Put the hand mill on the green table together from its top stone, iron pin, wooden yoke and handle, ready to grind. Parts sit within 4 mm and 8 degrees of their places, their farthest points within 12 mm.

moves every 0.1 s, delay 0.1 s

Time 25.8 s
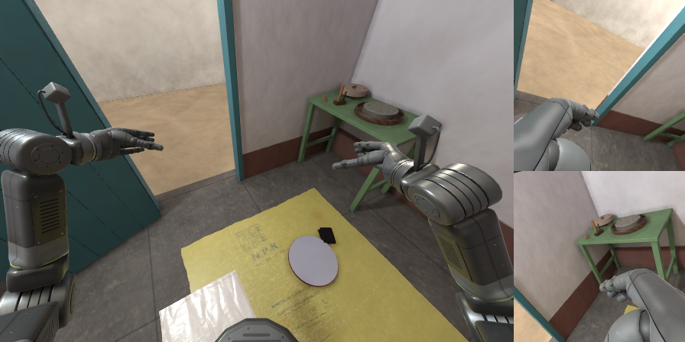C543 R561574343442552563573498568096t515488623i521606624m504606625r487607622l472604602e612609265 L429572355575546547561480423096t515512623i521394624m504394625r487393622l472396602e396610273

B565516474
B562517475
B560517476
B557516477
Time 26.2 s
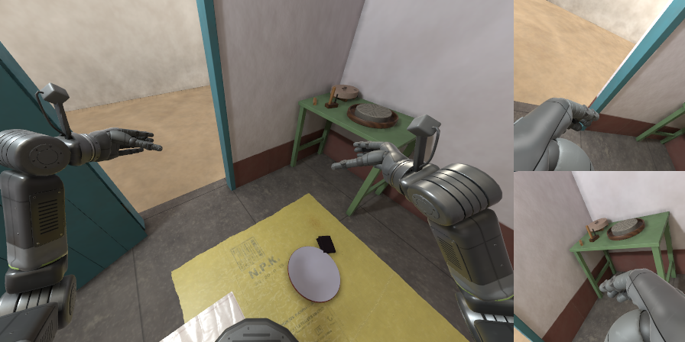C543 R560574343442552563573498568096t515488623i521606624m504606625r487607622l472604602e611609265 L428572355575546547561480423096t515512623i521394624m504394625r487393622l472396602e395610272

B554515478
B551514479
B547512481
B545511482
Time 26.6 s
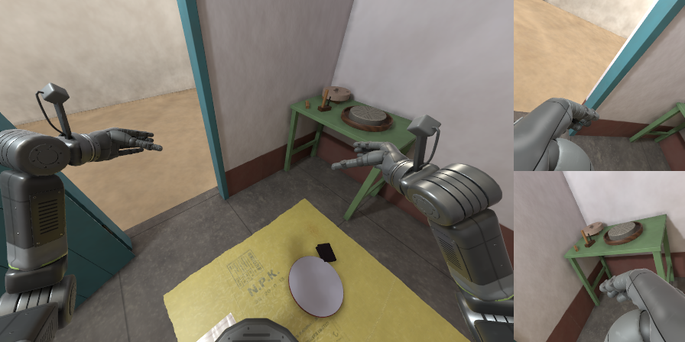C543 R560574343442552563573498568096t515488623i521606624m504606625r487607622l472604602e612609264 L428572355575546547561480423096t515512623i521394624m504394625r487393622l472396602e396610271

B541511484
B537510486
B533509487
B529508488
